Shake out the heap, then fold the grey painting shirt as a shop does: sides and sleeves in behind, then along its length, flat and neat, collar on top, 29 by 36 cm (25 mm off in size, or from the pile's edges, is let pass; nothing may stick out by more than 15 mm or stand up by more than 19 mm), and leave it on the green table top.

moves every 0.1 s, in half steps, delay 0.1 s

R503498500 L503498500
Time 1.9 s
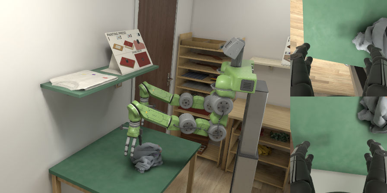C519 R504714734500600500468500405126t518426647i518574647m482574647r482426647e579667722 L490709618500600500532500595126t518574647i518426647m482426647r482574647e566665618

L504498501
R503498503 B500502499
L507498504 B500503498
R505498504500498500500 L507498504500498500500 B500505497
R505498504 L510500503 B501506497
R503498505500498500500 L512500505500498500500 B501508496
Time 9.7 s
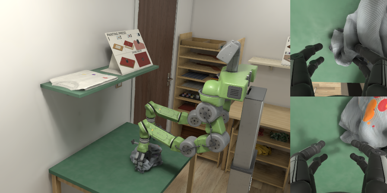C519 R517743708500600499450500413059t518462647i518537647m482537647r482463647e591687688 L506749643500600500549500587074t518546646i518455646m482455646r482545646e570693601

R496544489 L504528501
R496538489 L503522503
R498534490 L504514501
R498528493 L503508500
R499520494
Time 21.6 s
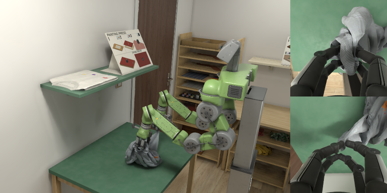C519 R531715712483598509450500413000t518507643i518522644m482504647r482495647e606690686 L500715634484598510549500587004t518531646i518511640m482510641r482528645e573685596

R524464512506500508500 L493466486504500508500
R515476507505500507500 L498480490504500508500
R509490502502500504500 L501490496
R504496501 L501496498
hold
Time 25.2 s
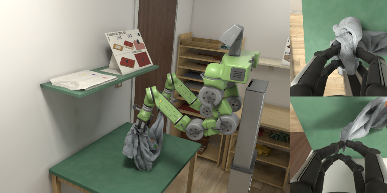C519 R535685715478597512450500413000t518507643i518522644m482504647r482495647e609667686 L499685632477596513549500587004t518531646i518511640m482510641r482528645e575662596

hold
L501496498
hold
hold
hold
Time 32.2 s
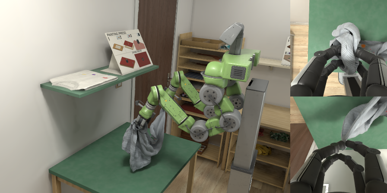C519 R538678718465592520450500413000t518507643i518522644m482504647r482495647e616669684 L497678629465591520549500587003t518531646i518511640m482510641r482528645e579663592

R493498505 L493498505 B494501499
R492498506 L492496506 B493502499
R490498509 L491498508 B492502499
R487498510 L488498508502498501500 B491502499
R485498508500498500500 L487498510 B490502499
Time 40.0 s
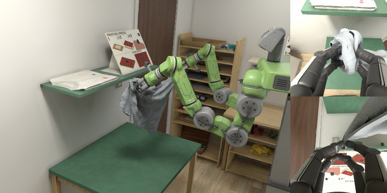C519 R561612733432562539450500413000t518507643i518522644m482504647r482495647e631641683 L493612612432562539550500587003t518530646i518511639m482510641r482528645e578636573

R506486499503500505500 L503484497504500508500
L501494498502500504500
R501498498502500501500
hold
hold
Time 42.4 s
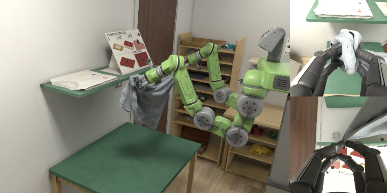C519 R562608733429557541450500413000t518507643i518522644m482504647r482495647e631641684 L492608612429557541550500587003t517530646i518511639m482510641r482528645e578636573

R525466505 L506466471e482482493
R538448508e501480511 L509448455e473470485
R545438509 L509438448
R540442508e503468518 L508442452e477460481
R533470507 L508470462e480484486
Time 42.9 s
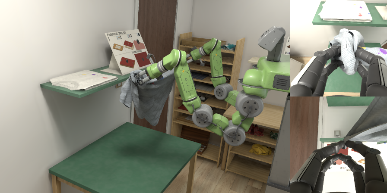C519 R568599735429557541450500413000t518507643i518522644m482504647r482495647e633635688 L493599604429557541550500587003t517530646i518511639m482510641r482528645e575630569

R519564505 L502564478
R507658504 L499660492
R502692501 L500692497
R503558500 L503558497
R504396498 L503396497
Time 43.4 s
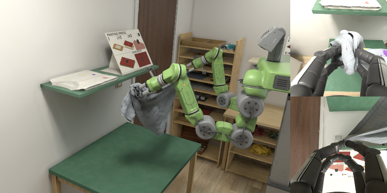C519 R572620736429557541450500413000t518507643i518522644m482504647r482495647e639653684 L494620600429557541550500587003t517531646i518511639m482510641r482529645e581649566

R506310499 L504310495
R504424498 L504424495
R504588498 L504588495
R503688500 L500690497
R504590498 L503590497e511584499
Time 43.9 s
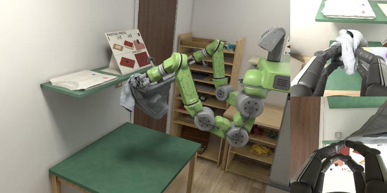C519 R572608736429557541450500413000t518507643i518522644m482504647r482495647e636643688 L494609599429557541550500587003t517530646i518511639m482510641r482529645e578638566

R504424498 L503422497
R502314501 L501312496
R501394498e495396506 L503394497e466410506
R504560498 L505560497
R506678499 L503680497
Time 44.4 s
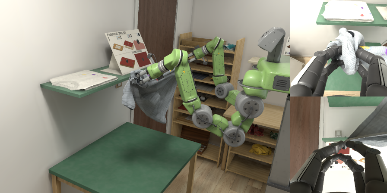C519 R572600736429557541450500413000t518507643i518522644m482504647r482495647e635635689 L494599600429557541550500587003t517530646i518511639m482510641r482529645e574632567

R507618498 L505618497e538598492
R504454498 L503454497
R502330501 L500328497
R501326498 L503326497
R504404498 L505404497e472418505
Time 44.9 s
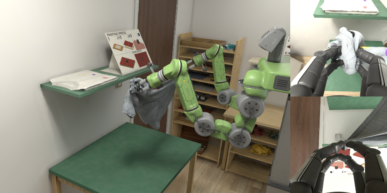C519 R572600736429557541450500413000t518507643i518522644m482504647r482495647e635632688 L494600600429557541550500587003t517530646i518511639m482510641r482529645e574629567

Le486480504
R506496499 Li500527477
hold
hold
hold
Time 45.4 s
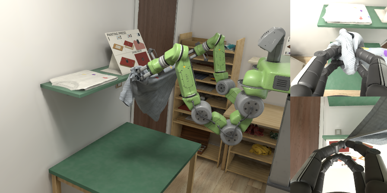C519 R573593736429557541450500413000t518507643i518522644m482504647r482495647e635629689 L494593599429557541550500587003t517530646i518511639m482510641r482529645e572627567

hold
hold
hold
hold
hold
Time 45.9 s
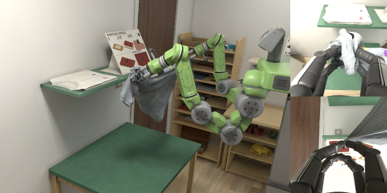C519 R572593736429557541450500413000t518507643i518522644m482504647r482495647e635629689 L494593599429557541550500587003t517530646i518511639m482510641r482529645e572627567

hold
hold
hold
hold
hold
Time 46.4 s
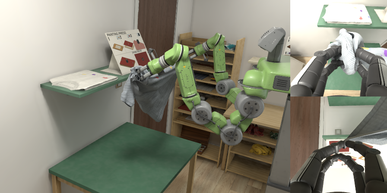C519 R572593736429557541450500413000t518507643i518522644m482504647r482495647e635629689 L494593599429557541550500587003t517530646i518511639m482510641r482529645e572627567

hold
hold
hold
hold
hold
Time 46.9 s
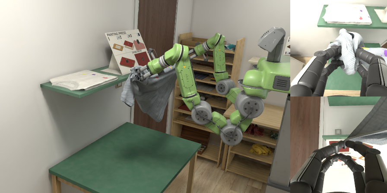C519 R572593736429557541450500413000t518507643i518522644m482504647r482495647e635629689 L494593599429557541550500587003t517530646i518511639m482510641r482529645e572627567

hold
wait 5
R507508498500500497500 L504508495498500499500
R509520495498500496500 L509520492498500496500
R516538490498500496500 L517540488498498496500
R523554485498500496500 L523554485498498496500
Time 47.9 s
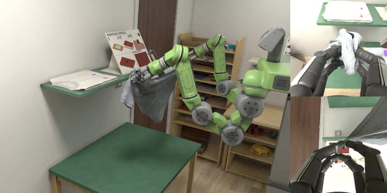C519 R574597735430559540450500413000t518507643i518522644m482504647r482495647e636632688 L496598599430559541550500587003t517530646i518511639m482510641r482529645e574629566

R529570480498500496500 L528568482498500496500
R532580477498500496500 L534578478498500496500
R533586476497500495500 L536586478497500495500
R533588476498500493500 L536590478
R533588476498500493500 L534590478497500495500
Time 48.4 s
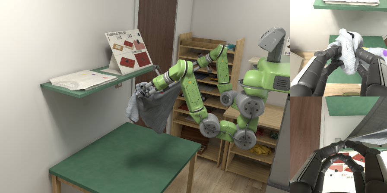C519 R581616730432562539450499413000t518507643i518522644m482504647r482495647e642645682 L503616594432562540550500587003t517530646i518511639m482510641r482529645e583642564

R532586477497500495500 L532586480497500495500
R529578480497500495500 L528576482497500495500
R524566484 L527564483497500495500
R519548487497500495500e524524468 L520546488
R512532492497500495500 L513530490498498496500
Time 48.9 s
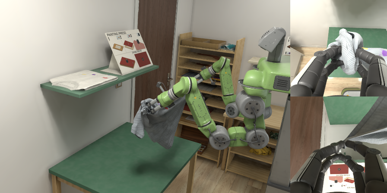C519 R588635724434565538450500413000t518507643i518522644m482504647r482495647e651661673 L510635590435565538550500586003t517530646i518511639m482510641r482529645e595656561

R507516495 L508516494
L503508497498500499500
hold
hold
L504498498
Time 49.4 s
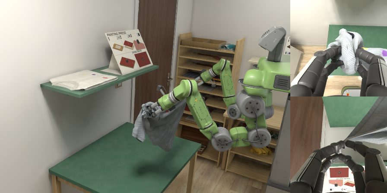C519 R589638724435567537450500413000t518507643i518522644m482504647r482495647e653663670 L511638589435567537550500587003t517530646i518511639m482510641r482529645e598658560

L504498498
R504504498 L504502498
R504516498e498516499 L503514497e499514502
R501530498e498530499 L501530498e499530502
R501544498e500542497 L501546498e502542501
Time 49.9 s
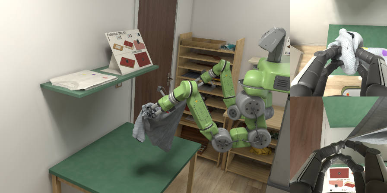C519 R589642724435567537450500413000t518507643i518522644m482504647r482495647e653666669 L511642589435567537550500587003t517530646i518511639m482510641r482529645e598661560

R501550498e501548496 L501552498e503548500
R503550500e501550498 L501550498e500548500
R503546500e499546502 L503544497e499546502
R503544500e499546502 L504544498e499544502
R501544498e500546500 L503546497e500546500
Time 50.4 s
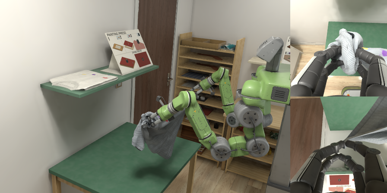C519 R589655724435567537450499413000t518507643i518522644m482504647r482495647e653679669 L511655589436567537550500587003t517530646i518511639m482510641r482529645e599674560

R501544498e500546500 L501546498e499546502
R503542497e499544502 L501542498e497544500
R504538498e497540503 L501538498e496540502
R503528500e496532505 L503526497e493532502
L503512497
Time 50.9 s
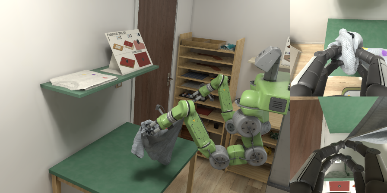C519 R589665724435567537450500413000t518507643i518522644m482504647r482495647e653690669 L511666589435567537550500587003t517530646i518511639m482510641r482529645e598685560

hold
hold
hold
hold
hold
hold
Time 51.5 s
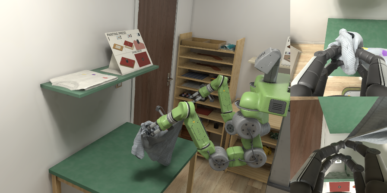C519 R589666724435567537450500413000t518507643i518522644m482504647r482495647e653690669 L511666589435567537550500587003t517530646i518511639m482510641r482529645e598685560

B502500500
B509500500
B520500499
B532500499
B542500498
B549500498
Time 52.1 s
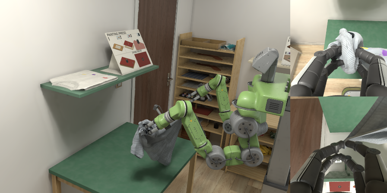C519 R584665726435566537450500413000t518507643i518522644m482504647r482495647e647690673 L507665592435566538550500587003t517530646i518511639m482510641r482529645e591685564

B552500498
B552501498
B548501498
B541500498
B531500499
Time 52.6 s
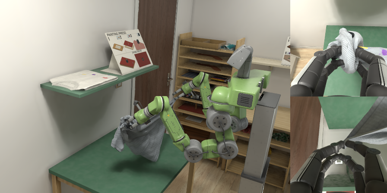C519 R558666743436567537449500414000t518507643i518522644m482504647r482495647e621690688 L479666609436567538551500586003t517530646i518511639m482510641r482529645e565685580

B520500499
B509500500
hold
hold
hold
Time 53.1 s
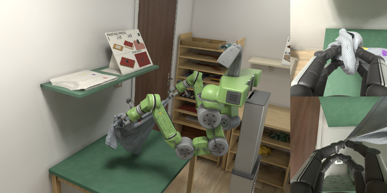C519 R552666746436567538449500414000t518507643i518522644m482504647r482495647e616690691 L474666612436567538551500586003t517530646i518511639m482510641r482529645e560685582

hold
R495504503
hold
hold
hold
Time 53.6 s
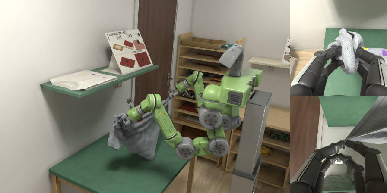C519 R552666746436567537449500414000t518507643i518522644m482504647r482495647e616690691 L473666613436567538551500586003t517530646i518511639m482510641r482529645e560685583

hold
hold
hold
R500500500 L500500500
hold
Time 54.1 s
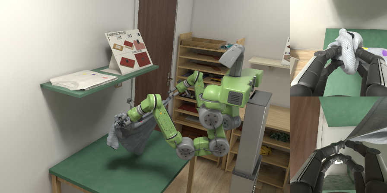C519 R552666746436567538449500414000t518507643i518522644m482504647r482495647e616690691 L474666612436567538551500586003t517530646i518511639m482510641r482529645e560685583

hold
hold
hold
hold
hold
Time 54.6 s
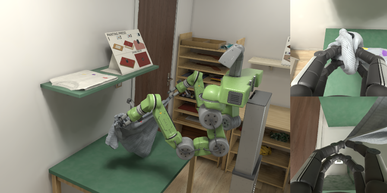C519 R552666746436567538449500414000t518507643i518522644m482504647r482495647e616690691 L473666612436567538551500586003t517530646i518511639m482510641r482529645e560685583

hold
hold
hold
hold
hold
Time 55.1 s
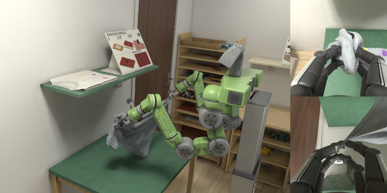C519 R552666746436567538449500414000t518507643i518522644m482504647r482495647e616690691 L473666613436567538551500586003t517530646i518511639m482510641r482529645e560685583

hold
hold
hold
hold
hold
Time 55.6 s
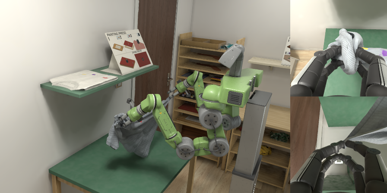C519 R552666746436567538449500414000t518507643i518522644m482504647r482495647e616690691 L473666613436567538551500586003t517530646i518511639m482510641r482529645e560685583

hold
hold
hold
hold
hold
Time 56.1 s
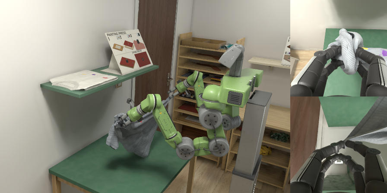C519 R552666746436567538449500414000t518507643i518522644m482504647r482495647e616690691 L473666613436567538551500586003t517530646i518511639m482510641r482529645e560685583

hold
R496510502497500495500 L500510500497500495500
R491524505493500489500 L497524500493500489500
R480544509493498486500 L493544502493498486500
R472560515493498486500 L490558502493498486500
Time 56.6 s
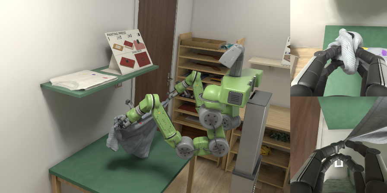C519 R550671747440572535449499414000t518507643i518522644m482504647r482495647e614689691 L473671613440572535551500586003t518530646i518511639m482510641r482529645e559685583

R465572517493500486500 L487572503492498488500
R463580519493500486500 L486578504492500488500
R462580518493498486500 L486578504493500486500
R462576518495498488500e489506504 L483576504493498486500e488520505
R462574518493500489500e479510506 L479572506493498489500e491512505
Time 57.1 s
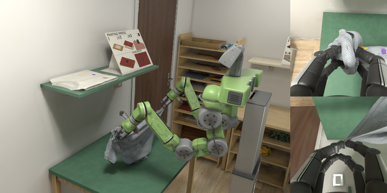C519 R541690751449581529450500413000t518507643i518522644m482504647r482495647e611692692 L469690614449580530550499587003t518530646i518511639m482510641r482529645e559688584

R461572519495500491500e486508507 L474570509492500491500e481518507
R455574520495500491500 L467572512494500492500
R451578522495500491500 L459576515495500491500
R447580523495500491500 L453580518495500491500
R447584523495500491500 L449582520495500491500
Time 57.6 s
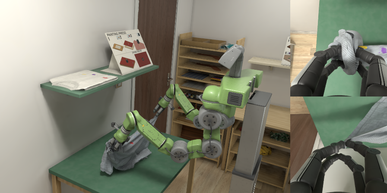C519 R527712757458588524450499413000t518507643i518522644m482504647r482495647e603693695 L459712618458587525550499587003t518530646i518512639m482510641r482529645e552693587

R447582523496500492500 L446582520494500492500
R445582522496500492500 L445580522494500492500
R447578523495500491500 L445576522494500492500
R450574523495500491500 L445572522494500492500
R452566520496500492500 L449566520495500493500
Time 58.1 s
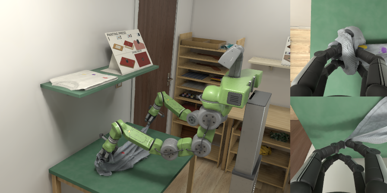C519 R513734763467592519450500413000t518507643i518522644m482504647r482495647e592690702 L444734624467592519550500587003t518530646i518512639m482510641r482529645e538691592

R457560517496500492500 L453560518496500492500
R464550515495500491500 L460550516495500491500
R471540513495500491500 L467540514494500492500
R478528510496500492500 L477528509494500492500
R488516505496500492500 L486516504495500493500
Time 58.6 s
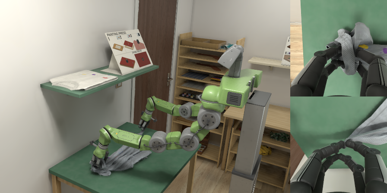C519 R503748767475596514450500413000t518507643i518522644m482504647r482495647e579677710 L434748628476596515550499587003t518530646i518512639m482510641r482529645e524683597

L494504501
R504498498498500499500 L501498498498500499500
R508498496
hold
hold
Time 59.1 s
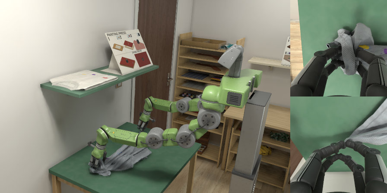C519 R503749767478597513450500413000t518507643i518522644m482504647r482495647e576672712 L433748629478597513550500587003t518530646i518512639m482510641r482529645e521680598

L501500498
hold
hold
hold
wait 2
L503504497t501471489i500523480m500525478r500461483
